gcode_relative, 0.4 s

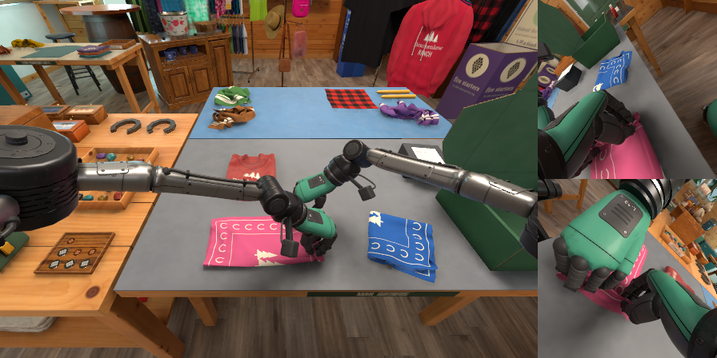R 534 -101 15, -1 3 -100, -11 99 3, 0, tips 17 44 121, 21 58 125, 4 56 125, -12 53 122, -28 55 109. L 428 -113 16, 0 -2 -100, -11 99 -2, 0, tips 14 -37 124, 20 -52 125, 4 -51 125, -13 -48 122, -27 -49 109. Base. Head 0 35. Camera 137 0 513, 74 0 -67, 0 -100 0

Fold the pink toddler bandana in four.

T1 G91 G1 X0.0 Y4.1 Z20.4
T1 M100 (thumb) 0.9 0.9 0.1
T1 M100 (index) 0.4 -1.6 0.5
T2 G91 G1 X-1.4 Y3.5 Z19.7
